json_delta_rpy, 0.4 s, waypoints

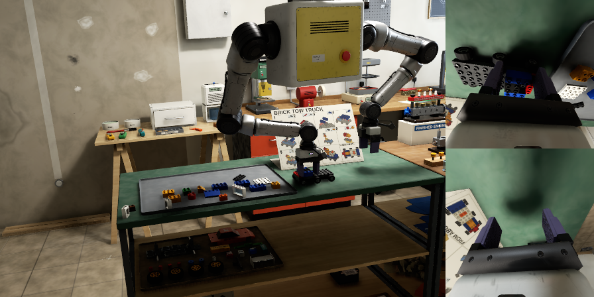R 140 -400 922, 0 0 -100, -98 19 0, 77. L 123 -61 875, 0 0 -100, 19 98 0, 57. Camera -1247 892 1436, 89 -37 -26, -40 -92 -6

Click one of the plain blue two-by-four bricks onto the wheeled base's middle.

{"right": {"position": {"x": 0.0, "y": -0.1, "z": 0.0}, "rotation": {"roll": 0.0, "pitch": 0.0, "yaw": -0.2}}, "left": {"position": {"x": 0.9, "y": 5.7, "z": 18.3}, "rotation": {"roll": 0.4, "pitch": -0.3, "yaw": 0.2}, "grip": 0.56}}
